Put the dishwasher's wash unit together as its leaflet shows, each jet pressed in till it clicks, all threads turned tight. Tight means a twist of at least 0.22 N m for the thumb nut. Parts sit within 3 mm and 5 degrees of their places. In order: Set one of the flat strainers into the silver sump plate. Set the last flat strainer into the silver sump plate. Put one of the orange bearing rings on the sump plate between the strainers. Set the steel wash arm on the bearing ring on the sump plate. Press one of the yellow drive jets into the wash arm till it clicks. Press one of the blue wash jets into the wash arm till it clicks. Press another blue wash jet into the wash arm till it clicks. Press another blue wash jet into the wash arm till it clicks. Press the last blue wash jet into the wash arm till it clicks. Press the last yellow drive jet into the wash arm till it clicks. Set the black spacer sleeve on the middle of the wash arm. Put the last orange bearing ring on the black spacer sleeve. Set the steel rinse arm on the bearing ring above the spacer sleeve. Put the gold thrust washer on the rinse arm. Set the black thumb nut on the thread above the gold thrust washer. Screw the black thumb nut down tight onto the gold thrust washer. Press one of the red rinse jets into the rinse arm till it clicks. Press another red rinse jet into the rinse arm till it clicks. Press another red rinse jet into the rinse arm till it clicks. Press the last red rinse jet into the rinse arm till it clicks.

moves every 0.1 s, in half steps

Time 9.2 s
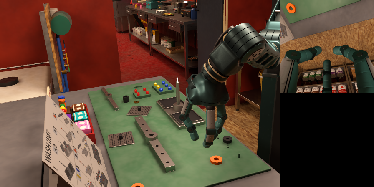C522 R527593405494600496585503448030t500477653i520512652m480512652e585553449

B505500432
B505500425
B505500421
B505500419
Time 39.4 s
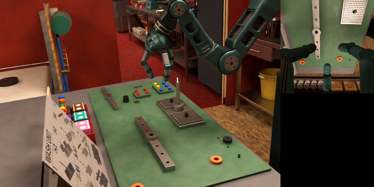C522 R510583498501600501598499481056t500464652i531518653m468518653e568575503

R456488395498478501500
R456490397498482501500
R459490398499484503500
R459490398499484503500
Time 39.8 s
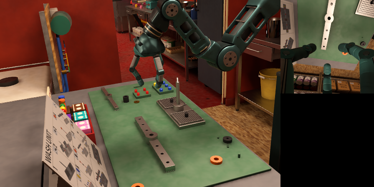C522 R500580477501600501600499495056t500464652i531518653m468518653e563568492

R459490398498484501500
R458492396498484501500
R458494396498486501500
R458496396499486503500
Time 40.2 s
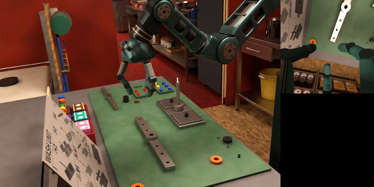C522 R492579455501600501600499506056t500464652i531518653m468518653e558558481

R458498396499484503500
R458504401499484503500
R460508406498486501500
R466518425498488501500
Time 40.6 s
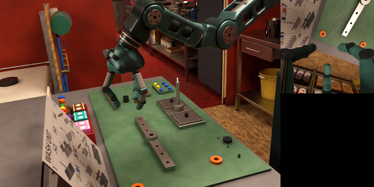C522 R484580434501600501599499517056t500464652i531518653m468518653e553542471

R477524447498490501500
R487520475
hold
hold
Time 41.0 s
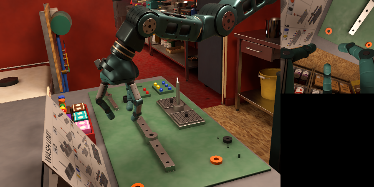C522 R481583427501600501598499521056t500464652i531518653m468518653e552534467

hold
hold
hold
R500502500
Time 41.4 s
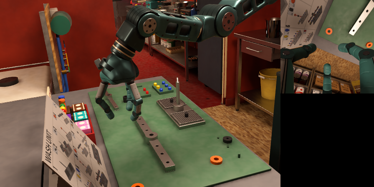C522 R480583427500600500598499521056t500464652i531518653m468518653e552534467

R500510500e503512501
R500520500e502524499
R500532500e500534500
R500538500e500540500
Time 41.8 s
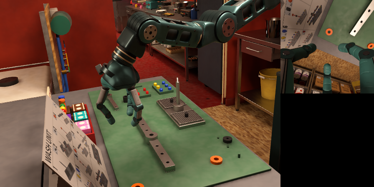C522 R480588427500600500598499521056t500464652i531518653m468518653e552538467

R500548500e503548501
R500556500e503552501
R500562500e503554501
R500554500e503552501
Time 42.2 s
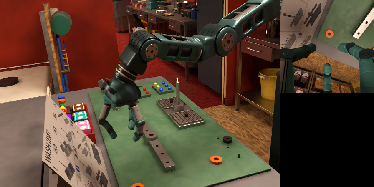C522 R481600427500600500598500521056t500464652i531518653m468518653e552549468

R500550500e500550500
R500546500e500548500
R500546500e500548500
R500548500e500550500
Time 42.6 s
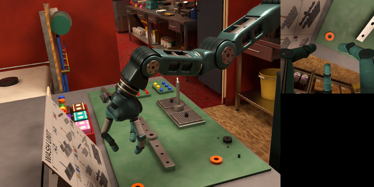C522 R480609427500600500598500521056t500464652i531518653m468518653e552559468

R500548500e500550500
R500548500e500550500
R500544500e500548500
R500548500e500550500
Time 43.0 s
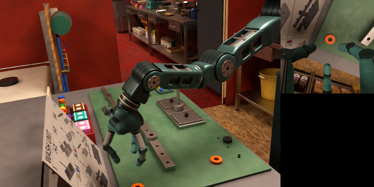C522 R481619427500600500598499521056t500464652i531518653m468518653e552569468

R500548500e500550500
R500550500e500550500
R500548500e500548500
R500546500e500548500
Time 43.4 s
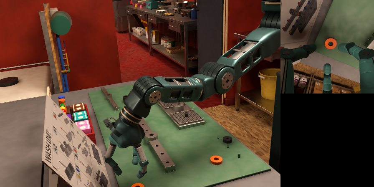C522 R481630427500600500598499521056t500464652i531518653m468518653e552579468

R500546500e500550500
R500542500e500548500
R500536500e500546500
R500526500e500534500
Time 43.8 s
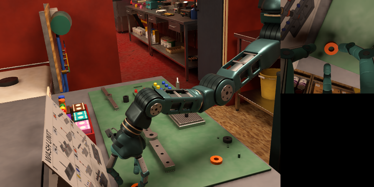C522 R481638427500600500598500521056t500464652i531518653m468518653e552588468

R500514500
hold
R500502500
hold
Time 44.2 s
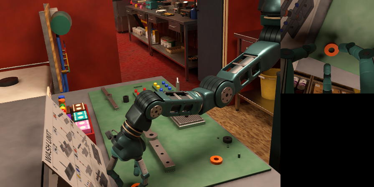C522 R481639427501600500598499521056t500464652i531518653m468518653e552590467

hold
hold
R499512503499500503500
R499524503
R499530503
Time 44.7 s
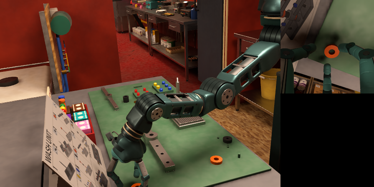C522 R480641428499600500598501521056t500464652i531518653m468518653e552592468

R498522501t500503500i497498500m503498500
R499522503t500505500i495497500m505497500
R501520502t500505500
R500514500t500503499i496498499m504498499
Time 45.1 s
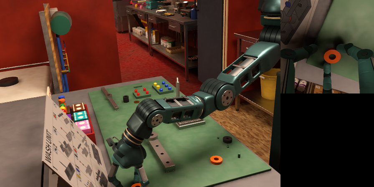C522 R480646428499600500598501521047t500468652i528516653m472516653e552593468

Rt500506498i492495497m509495497
Rt500510497i487492495m514492495
Rt500507498i490494496m511494496
Rt500505499i489494496m512493496
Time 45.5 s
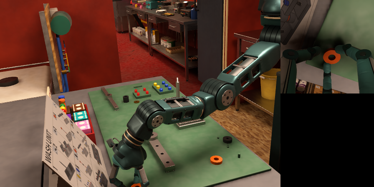C522 R480646428499600500598501521037t500477650i524514651m474515652e552593468

Rt500503499i488493495m513492495
hold
hold
R501500502t500492504i501500502m501499501
